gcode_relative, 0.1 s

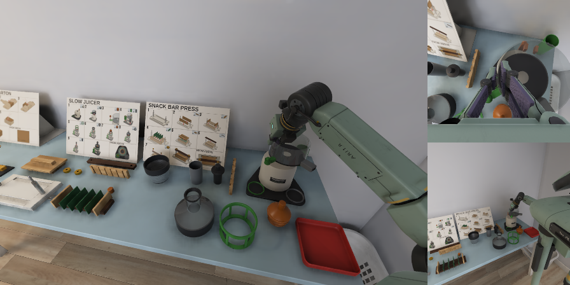R 796 79 244, 48 26 -84, 45 -89 -1, 8. Base. Camera 235 39 604, 73 36 -58, 45 -90 0

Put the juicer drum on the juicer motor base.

G91 G1 X9.4 Y5.3 Z-2.4 A-0.1 B-0.2 C-0.8 S0.2
